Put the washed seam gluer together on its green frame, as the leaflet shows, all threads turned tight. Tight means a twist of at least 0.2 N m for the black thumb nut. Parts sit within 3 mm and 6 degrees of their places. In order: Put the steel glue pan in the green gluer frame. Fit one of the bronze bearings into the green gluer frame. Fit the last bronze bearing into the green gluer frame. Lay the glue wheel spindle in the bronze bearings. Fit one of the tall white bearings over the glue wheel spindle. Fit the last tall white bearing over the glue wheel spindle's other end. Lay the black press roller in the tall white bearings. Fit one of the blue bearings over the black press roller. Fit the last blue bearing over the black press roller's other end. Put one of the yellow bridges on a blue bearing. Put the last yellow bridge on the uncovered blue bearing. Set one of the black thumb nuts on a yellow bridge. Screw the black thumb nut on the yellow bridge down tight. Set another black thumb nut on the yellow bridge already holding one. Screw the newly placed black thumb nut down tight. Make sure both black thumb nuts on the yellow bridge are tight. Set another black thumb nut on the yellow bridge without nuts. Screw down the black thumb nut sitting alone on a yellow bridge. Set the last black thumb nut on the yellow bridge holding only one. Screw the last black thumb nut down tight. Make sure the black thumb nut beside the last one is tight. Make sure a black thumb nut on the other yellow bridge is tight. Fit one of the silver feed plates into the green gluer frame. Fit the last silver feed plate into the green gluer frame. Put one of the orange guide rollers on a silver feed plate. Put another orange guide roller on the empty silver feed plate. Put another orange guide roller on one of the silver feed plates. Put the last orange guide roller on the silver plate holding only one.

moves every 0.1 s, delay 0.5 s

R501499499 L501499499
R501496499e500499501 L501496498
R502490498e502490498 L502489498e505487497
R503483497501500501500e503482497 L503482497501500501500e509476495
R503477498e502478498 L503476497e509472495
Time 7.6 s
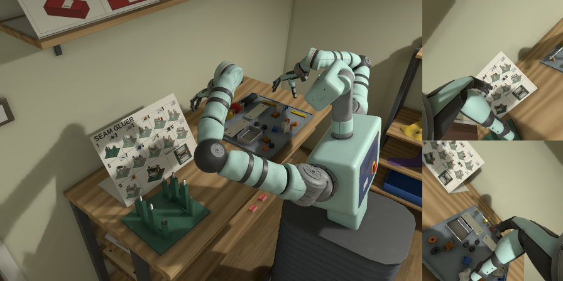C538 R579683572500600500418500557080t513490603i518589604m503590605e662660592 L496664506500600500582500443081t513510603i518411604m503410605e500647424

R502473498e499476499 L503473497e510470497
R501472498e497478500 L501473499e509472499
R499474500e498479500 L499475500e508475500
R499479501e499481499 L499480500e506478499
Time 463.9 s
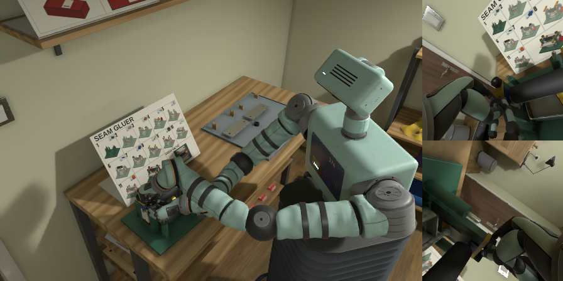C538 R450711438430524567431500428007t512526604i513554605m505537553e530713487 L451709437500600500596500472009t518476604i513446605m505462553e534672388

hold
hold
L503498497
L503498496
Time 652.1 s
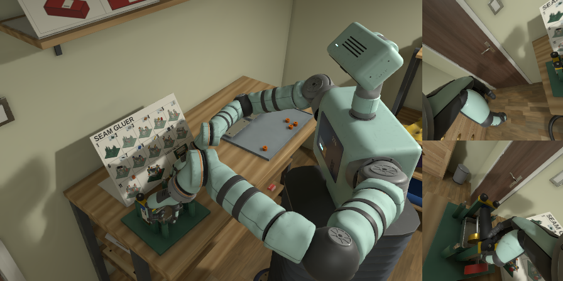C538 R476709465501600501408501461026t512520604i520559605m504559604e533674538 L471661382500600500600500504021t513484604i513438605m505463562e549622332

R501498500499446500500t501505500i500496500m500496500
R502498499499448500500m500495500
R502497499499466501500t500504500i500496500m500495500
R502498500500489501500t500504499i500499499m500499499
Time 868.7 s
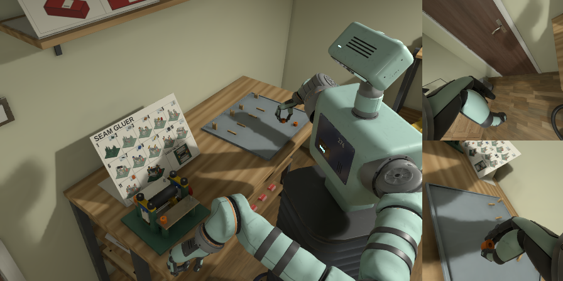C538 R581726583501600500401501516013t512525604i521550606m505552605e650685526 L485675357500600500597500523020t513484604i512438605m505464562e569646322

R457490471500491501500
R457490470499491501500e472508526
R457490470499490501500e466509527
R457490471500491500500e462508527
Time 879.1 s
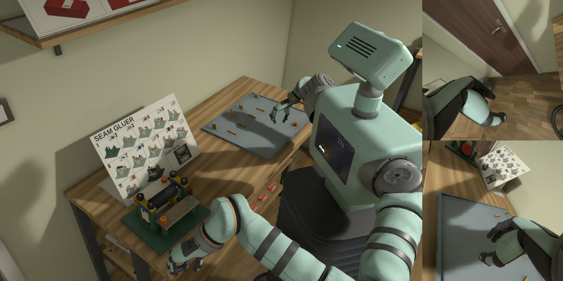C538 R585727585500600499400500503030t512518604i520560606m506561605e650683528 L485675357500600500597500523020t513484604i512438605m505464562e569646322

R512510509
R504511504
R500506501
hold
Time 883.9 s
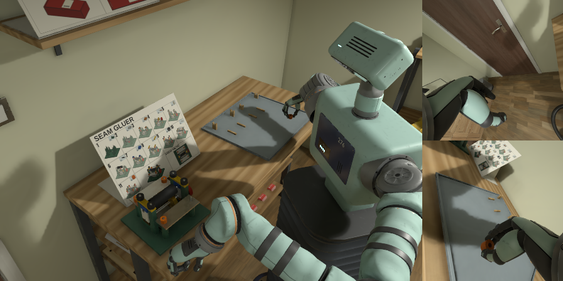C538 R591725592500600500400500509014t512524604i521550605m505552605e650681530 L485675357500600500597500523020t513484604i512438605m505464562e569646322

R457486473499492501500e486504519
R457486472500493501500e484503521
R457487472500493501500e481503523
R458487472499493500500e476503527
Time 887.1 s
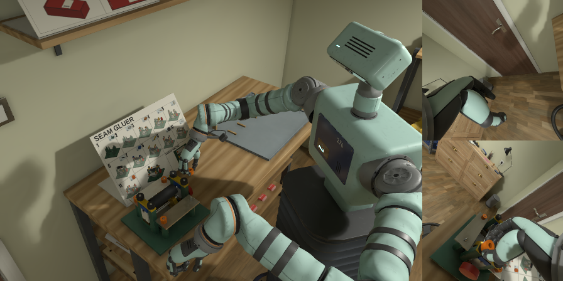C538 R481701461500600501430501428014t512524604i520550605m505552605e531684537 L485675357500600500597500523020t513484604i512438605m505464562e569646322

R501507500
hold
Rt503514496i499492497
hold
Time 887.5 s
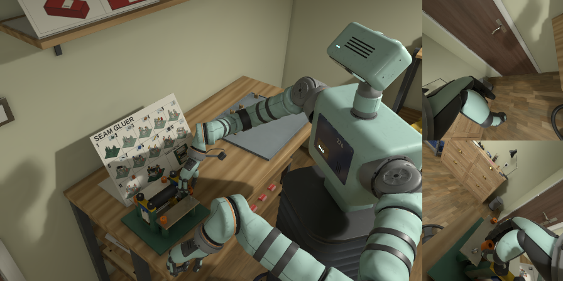C538 R481713455500600500433500426014t512524604i520550605m505552605e534691532 L485675357500600500597500523020t513484604i512438605m505464562e569646322

hold
Rt503510498i499494498m500497499
hold
R502498500
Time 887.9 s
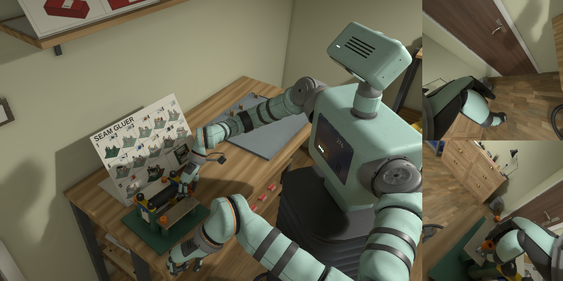C538 R481715455500600500433500426014t512524604i520550605m505552605e535692532 L485675357500600500597500523020t513484604i512438605m505464562e569646322

hold
hold
hold
hold
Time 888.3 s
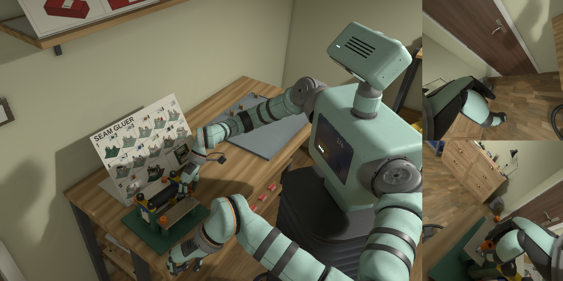C538 R481715455500600500433500426014t513524605i520550605m506552605e535692532 L485675357500600500597500523020t513484604i512438605m505464562e569646322

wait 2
R501500501
R502502501
R502503501
R502503501
R501504501
R501504500
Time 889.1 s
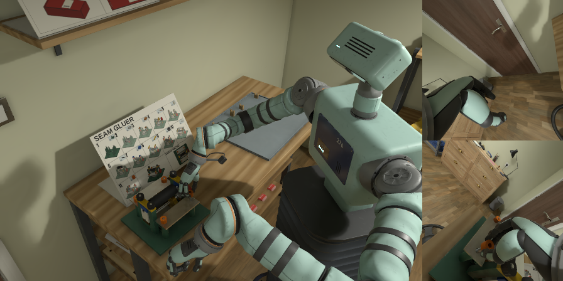C538 R481715455500600500433500426014t513524605i520550605m506552605e535692532 L485675357500600500597500523020t513484604i512438605m505464562e569646322

R501504500
R501504501
R501503501
R501503500t501510497
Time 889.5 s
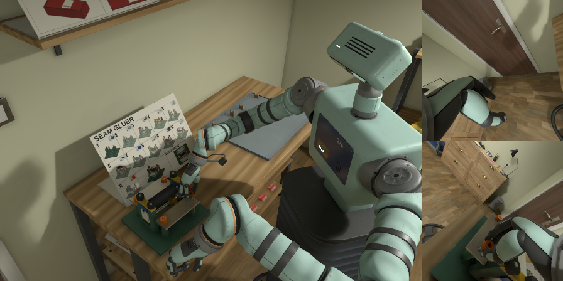C538 R482717455500600500433500426014t513524605i520550605m506552605e536693532 L485675357500600500597500523020t513484604i512438605m505464562e569646322

R501503500
R501503501
R501502501
hold
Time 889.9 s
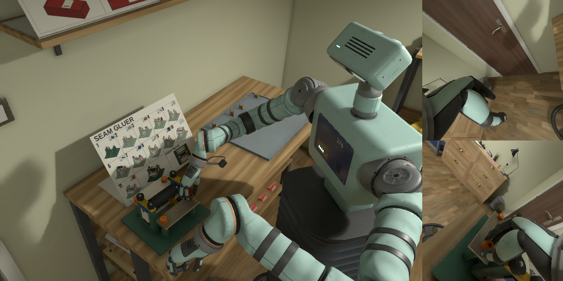C538 R482719456500600500433500426014t513524605i520550605m506552605e537694532 L485675357500600500597500523020t513484604i512438605m505464562e569646322

R501499500
hold
hold
Rt501505499i499497499m500499500
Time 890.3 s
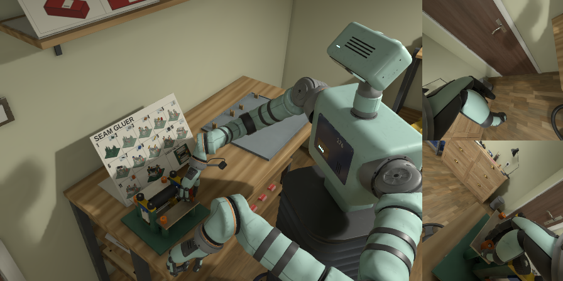C538 R482721456500600500433500426014t513524604i520550605m506552605e537695532 L485675357500600500597500523020t513484604i512438605m505464562e569646322

Rt501500500i500499500m500499500
Rt500499500i500501500m500501500
Rt500499500i500502500m500502500
Rt500498500i500503500m500503500
Rt500497500i500503500m500503500
Rt500495500i500508500m500506500
Rt500497500
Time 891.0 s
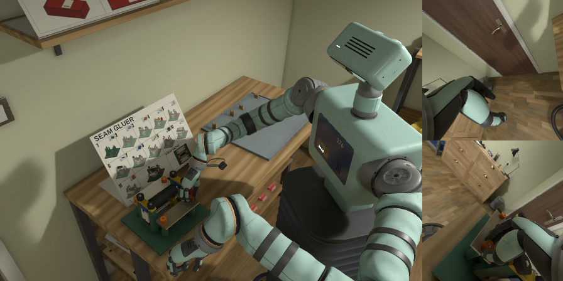C538 R482721455500600500433500426017t513522605i521551605m506553605e537695532 L485675357500600500597500523020t513484604i512438605m505464562e569646322

hold
hold
hold
hold
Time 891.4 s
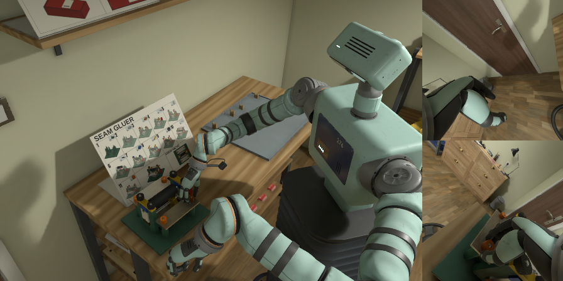C538 R482721455500600500433500426024t512520605i520556605m506557605e537695532 L485675357500600500597500523020t513484604i512438605m505464562e569646322

R501491501
R501482501t500498500i500502500m500502500
R501472500500501500500t500492500i500508500m500508500e490491499
R501463500t500487500i500513500m500513500e486487499
R501455500500502500500t500484500i499516500m500516500e482479500
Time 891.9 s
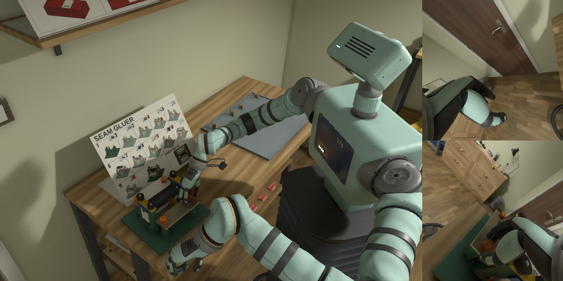C538 R482721455500600500433500426030t512518605i520561605m506560605e538695532 L485675357500600500597500523020t513484604i512438605m505464562e569646322

R501449500500503500500t500487500i499513500m500513500e479473500
R501449500500503500500e478471500
R501454501500503500500e480472499
R501461501500503500500
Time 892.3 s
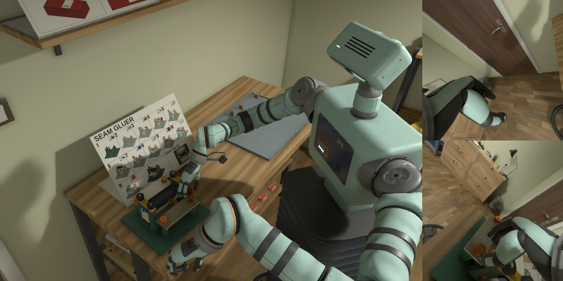C538 R482710455500600500432500427044t512511605i521568605m506568605e533691532 L485675357500600500597500523020t513484604i512438605m505464562e569646322

R501469500500502500500
R501486500
R501501501
R501503501500501500500
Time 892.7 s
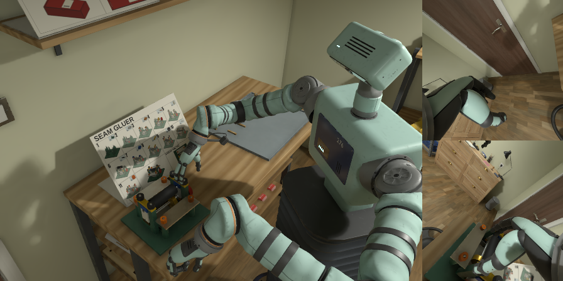C538 R482689455500600500429500430069t512499605i520581606m506580605e524678532 L485675357500600500597500523020t513484604i512438605m505464562e569646322

hold
hold
hold
hold
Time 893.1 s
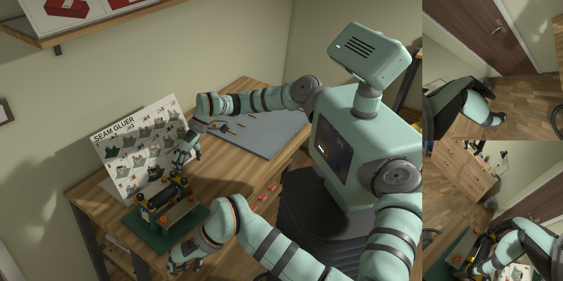C538 R482682455500600500427500431070t512498605i520581606m506580605e522673532 L485675357500600500597500523020t513484604i512438605m505464562e569646322

hold
hold
hold
hold
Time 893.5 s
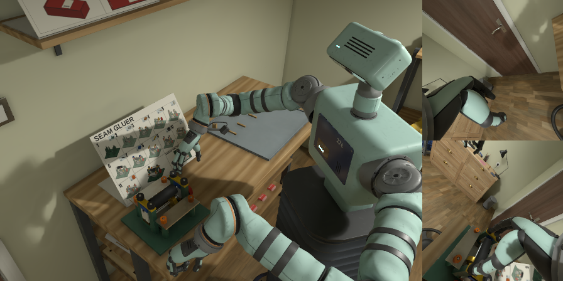C538 R482682456500600500427500432070t512498605i520581606m506580605e522673532 L485675357500600500597500523020t513484604i512438605m505464562e569646322

R501499500
hold
hold
hold
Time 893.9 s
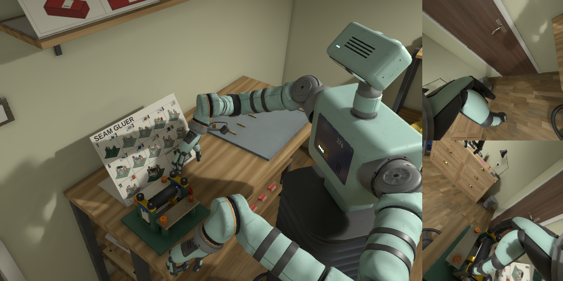C538 R482682456500600500427500432070t512498605i520581606m506580605e522673532 L485675357500600500597500523020t513484604i512438605m505464562e569646322

hold
hold
hold
hold
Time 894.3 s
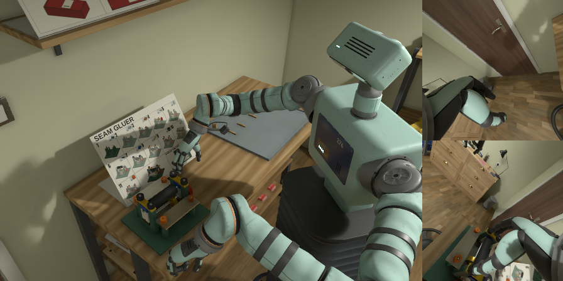C538 R482682456500600500427500432070t512498605i520581606m506580605e522673532 L485675357500600500597500523020t513484604i512438605m505464562e569646322

done
